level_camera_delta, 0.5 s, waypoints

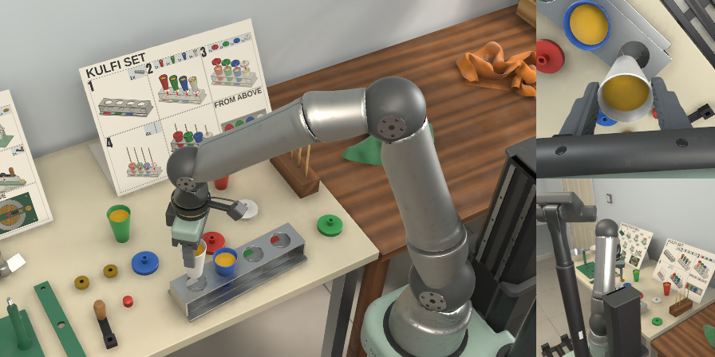R -101 1155 921, 0 100 1, -18 1 -98, 48. Base. Camera 1299, 3 72 69, 100 -4 0

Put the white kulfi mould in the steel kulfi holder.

R502502488499500500490 B499500500
